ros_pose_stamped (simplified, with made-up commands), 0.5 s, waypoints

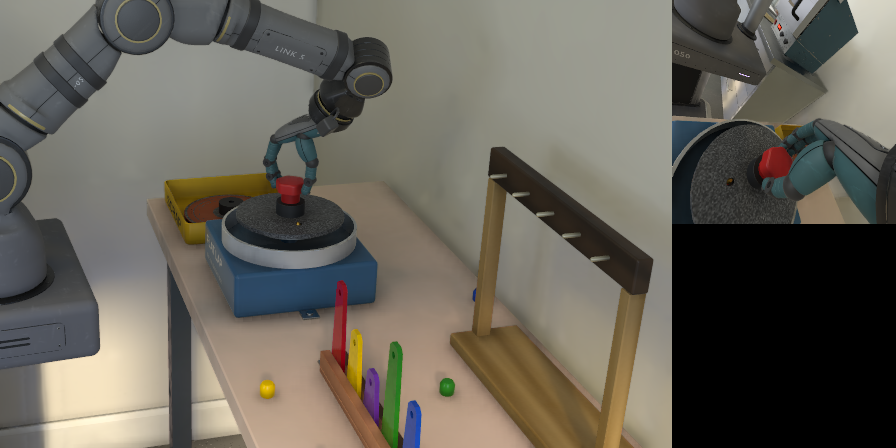R 477 35 155, 0 0 -100, -58 82 0, 36, tips 12 15 104, 18 64 105, 4 63 105. Base. Camera -46 -1359 742, 36 84 -40, 93 -37 5
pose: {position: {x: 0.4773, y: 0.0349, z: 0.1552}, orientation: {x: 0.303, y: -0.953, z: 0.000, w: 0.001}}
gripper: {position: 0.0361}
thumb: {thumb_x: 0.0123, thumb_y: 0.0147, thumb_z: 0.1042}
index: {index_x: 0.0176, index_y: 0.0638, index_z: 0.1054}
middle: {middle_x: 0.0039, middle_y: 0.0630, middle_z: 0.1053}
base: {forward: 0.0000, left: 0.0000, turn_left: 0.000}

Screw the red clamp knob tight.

pose: {position: {x: 0.4778, y: 0.0355, z: 0.1555}, orientation: {x: -0.103, y: -0.995, z: -0.001, w: -0.001}}
gripper: {position: 0.0211}
thumb: {thumb_x: 0.0161, thumb_y: 0.0483, thumb_z: 0.0928}
index: {index_x: 0.0169, index_y: 0.0410, index_z: 0.0992}
middle: {middle_x: 0.0038, middle_y: 0.0508, middle_z: 0.1020}
